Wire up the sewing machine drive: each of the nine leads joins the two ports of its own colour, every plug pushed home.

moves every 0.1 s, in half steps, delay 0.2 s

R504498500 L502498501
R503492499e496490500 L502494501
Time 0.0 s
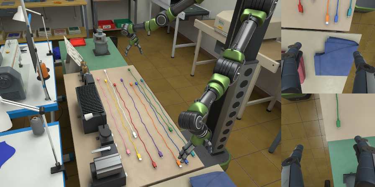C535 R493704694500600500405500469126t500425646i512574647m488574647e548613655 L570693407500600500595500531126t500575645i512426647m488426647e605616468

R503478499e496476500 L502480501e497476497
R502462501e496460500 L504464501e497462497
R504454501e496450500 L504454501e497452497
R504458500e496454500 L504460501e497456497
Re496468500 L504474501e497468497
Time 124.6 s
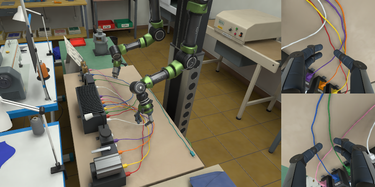C535 R462721626492600495467492406028t500477646i512522647m488522647e538635639 L515719484491600502587509452028t500523645i512478647m488478646e573637537

R615504517503558499500 L652508418494442493500
R615502517503558499500 L652508418494442493500
R615504517503558499500 L652508418496444494500
R615506517503558499500 L653510416496444494500
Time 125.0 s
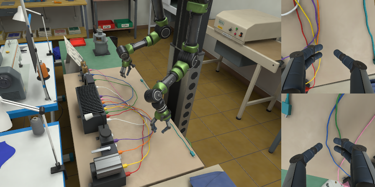C535 R480722629491600500439495421028t500477646i512522647m488522647e548632644 L538720471492600497598507480028t500523645i512478647m488478646e576637540

R613510517503558499500 L650514417496444494500
R605516516503554499500 L639522424496448494500
R593522513503548499500 L621528432495454496500
R571524509503536499500 L592528447495466496500
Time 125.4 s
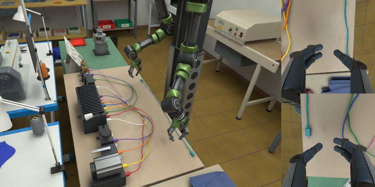C535 R498723631492600504418496443028t500477646i512522647m488522647e558626650 L562722458496600494599505511028t500523645i512478647m488478646e573637536

R550522508501524498500 L565524462497476497500
R528516506501514498500 L536514479
hold
R504504501 L506502496
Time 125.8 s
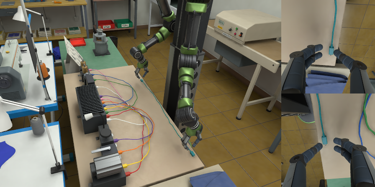C535 R511726633493600507407497463028t500477646i512522647m488522647e563623654 L578727449499600491595504532028t500523645i512478647m488478646e572637527

hold
hold
hold
hold
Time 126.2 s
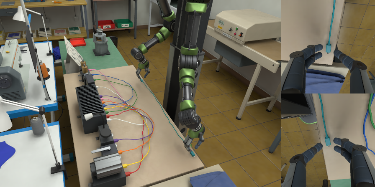C535 R512727633494600507406497466028t500477646i512522647m488522647e564623654 L580728447500600491594503534028t500523645i512478647m488478646e572637525

L499498502
R501504503500498500500 L499502502
R501512503500492500500 L499510502
R501524503498488499500 L499522502
R501540503498486499500 L500538500
R500544500498488499500t500506500i500495500m500495500 L501544503t500495500i500505500m500505500
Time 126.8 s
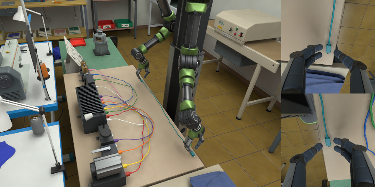C535 R513728634494600507407497464028t500477646i512522647m488522647e563623654 L580728447500600491594503534028t500523645i512478647m488478646e572637524

R500540500 L500538500
R500528500t500506500i500495500m500495500 L500526500t500495500i500505500
Rt500506500i500495500m500495500 Lt500495500i500505500m500505500
R499508502t500506500i500495500m500495500 L501508503t500495500i500505500m500505500
